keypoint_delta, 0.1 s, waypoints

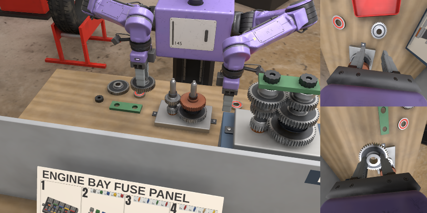R -68 647 884, 0 100 0, 20 0 98, 38. L 223 717 834, 0 100 0, -20 0 -98, 48. Base. Camera 1662, -1 66 75, 100 1 0

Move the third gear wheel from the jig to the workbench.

R456578485508500539493499465 L460449526501499500501499500 B500500500
